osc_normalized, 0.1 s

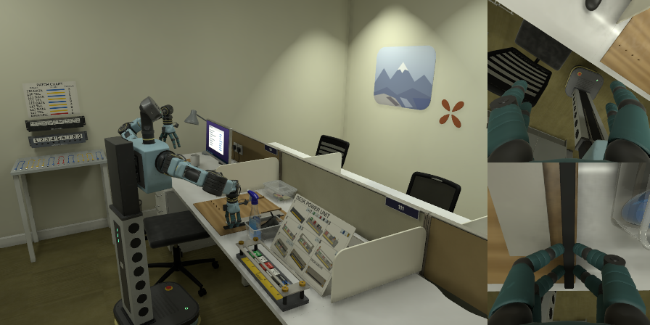R 359 -311 795, 1 0 -100, -19 -98 0, 9, tips 19 -13 130, 19 13 130, -19 13 130, -19 -13 130. L 310 322 1126, 0 1 -100, 34 -94 -1, 112, tips 19 66 131, 19 -66 131, -19 -66 131, -19 66 131. Base. Camera -634 -1800 1672, 56 78 -28, 81 -59 -2

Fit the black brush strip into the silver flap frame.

[-0.011, 0.002, 0.030, 0.000, 0.000, 0.000, 1.00, 0.000, 0.000, 0.000, 0.000, 0.000, 0.000, 0.000, 0.000, 0.000, 0.000, 0.000, 0.000, 0.000, 0.000, 0.000, 0.000, 0.000, 0.000, -1.00, 0.000, 0.000, 0.000, 0.000, 0.000, 0.000, 0.000, 0.000, 0.000, 0.000, 0.000, 0.000, 0.000, 0.000, 0.000]
